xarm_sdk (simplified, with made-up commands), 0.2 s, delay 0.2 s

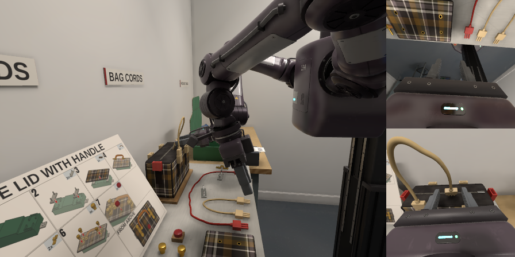R 563 -52 189, 97 5 -24, 6 -100 2, 54. L 314 259 172, -34 0 -94, -1 -100 0, 46. Base. Camera 344 735 410, 20 -96 -21, -98 -20 -3
right.set_servo_cartesian([562.9, -52.1, 188.6, 175.3, -75.9, 7.8])
right.set_gripper_position(416)
left.set_servo_cartesian([313.8, 259.2, 171.8, 179.9, 20.0, -0.8])
left.set_gripper_position(355)
base.move(0.0, 0.0, 0.0)

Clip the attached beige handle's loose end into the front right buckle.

right.set_servo_cartesian([567.7, -51.6, 187.1, 175.9, -76.2, 7.3])
left.set_servo_cartesian([313.7, 259.1, 171.5, 179.9, 20.0, -0.8])
base.move(-0.2, 0.0, 0.0)
